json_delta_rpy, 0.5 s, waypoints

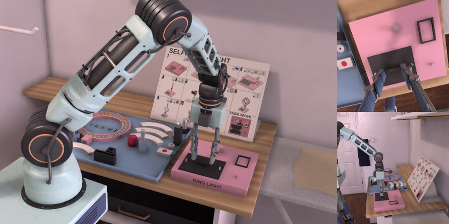R 461 -233 72, 0 0 -100, 6 -100 0, 45. Base. Camera -559 -526 754, 82 34 -45, 41 -91 5

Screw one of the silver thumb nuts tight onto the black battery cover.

{"arm": {"position": {"x": -41.0, "y": 183.8, "z": 14.4}, "rotation": {"roll": 0.2, "pitch": 0.1, "yaw": 34.1}, "grip": 0.26}}
